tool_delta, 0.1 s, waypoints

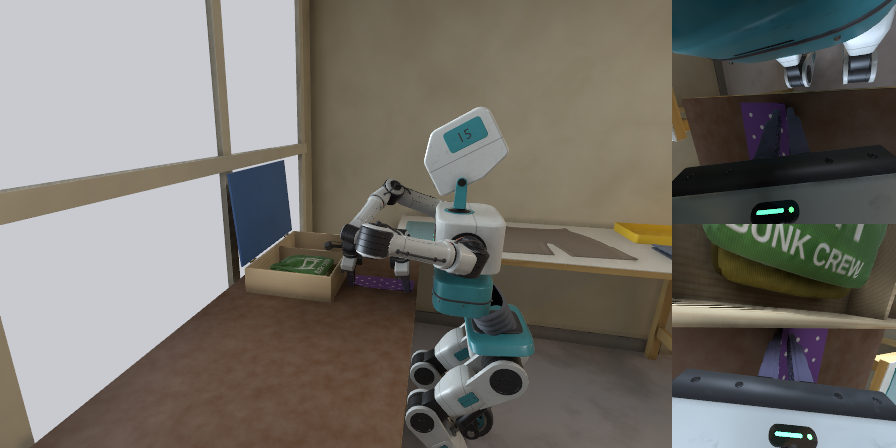R 63 608 1332, 3 90 44, 26 -44 86, 12. L 274 608 1279, 23 89 39, -17 43 -89, 12. Base. Camera 631, 0 27 96, 100 0 0

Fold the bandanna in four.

R500498499500500500510 L501501497499500500510 B500500500
